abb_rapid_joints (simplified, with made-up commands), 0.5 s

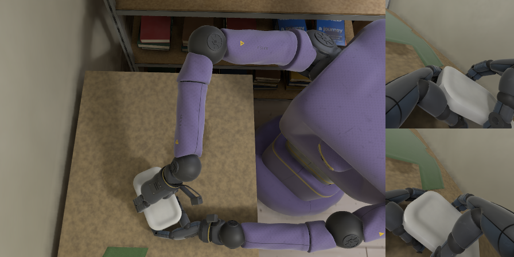R joints -50 143 53 90 73 -58 78, 676 -278 904, 2 0 -100, 95 -32 2, 83, tips 17 -14 102, 26 95 105, 7 95 105. L joints 80 -20 -65 28 84 -13 51, 688 -238 870, -2 -96 -27, -100 -1 10, 79, tips 16 8 105, 26 -87 106, 7 -87 106. Torso joints 206. Camera 656 -155 1786, -21 -22 -95, -73 69 0
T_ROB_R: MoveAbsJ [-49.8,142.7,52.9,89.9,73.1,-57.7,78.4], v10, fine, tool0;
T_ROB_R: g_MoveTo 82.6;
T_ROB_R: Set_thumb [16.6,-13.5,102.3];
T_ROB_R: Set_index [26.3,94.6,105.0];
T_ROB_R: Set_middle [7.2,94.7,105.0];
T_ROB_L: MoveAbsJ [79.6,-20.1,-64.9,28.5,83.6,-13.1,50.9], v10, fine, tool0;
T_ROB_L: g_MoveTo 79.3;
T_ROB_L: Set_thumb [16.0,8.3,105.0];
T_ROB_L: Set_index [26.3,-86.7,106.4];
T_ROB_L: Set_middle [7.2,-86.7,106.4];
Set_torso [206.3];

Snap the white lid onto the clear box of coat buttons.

T_ROB_R: MoveAbsJ [-51.6,143.0,52.0,89.7,71.5,-56.2,79.7], v30, fine, tool0;
T_ROB_R: g_MoveTo 77.8;
T_ROB_R: Set_thumb [17.3,9.0,106.2];
T_ROB_R: Set_index [26.3,73.2,107.8];
T_ROB_R: Set_middle [7.2,83.3,107.1];
T_ROB_L: MoveAbsJ [79.9,-20.6,-64.3,27.6,84.5,-13.5,49.8], v10, fine, tool0;
T_ROB_L: g_MoveTo 64.2;
T_ROB_L: Set_thumb [17.7,-3.7,108.0];
T_ROB_L: Set_index [26.3,-73.7,106.7];
T_ROB_L: Set_middle [7.2,-78.7,106.7];
